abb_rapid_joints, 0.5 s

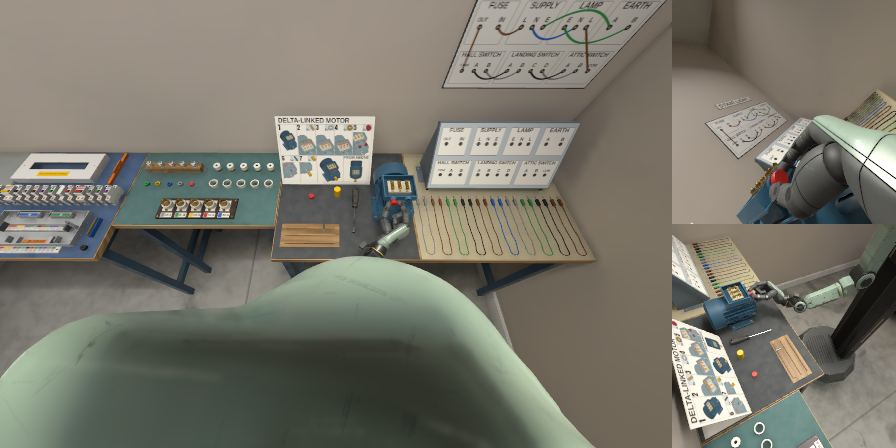R joints -1 -5 73 -149 -42 -127, 626 -34 171, 95 30 12, 26 -93 26, 7, tips 21 37 148, 22 73 150, 8 54 76, -14 52 67. Torso joints 752. Base. Camera 92 20 914, 46 15 -88, 31 -95 0
MoveAbsJ [-1.4,-5.3,72.9,-149.3,-42.2,-127.2], vmax, fine, tool0;
g_MoveTo 7.4;
Set_thumb [20.6,36.9,147.8];
Set_index [21.7,72.7,149.6];
Set_middle [8.4,54.1,75.8];
Set_ring [-13.5,51.8,66.9];
Set_torso [751.7];
Set_base [0.0,0.0,0.0];

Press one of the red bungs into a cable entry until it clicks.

MoveAbsJ [-2.2,-2.7,70.0,-148.5,-42.7,-128.0], vmax, fine, tool0;
g_MoveTo 0.0;
Set_thumb [24.7,78.0,129.7];
Set_index [29.2,33.1,128.8];
Set_middle [8.3,54.2,75.9];
Set_ring [-13.5,51.8,66.8];
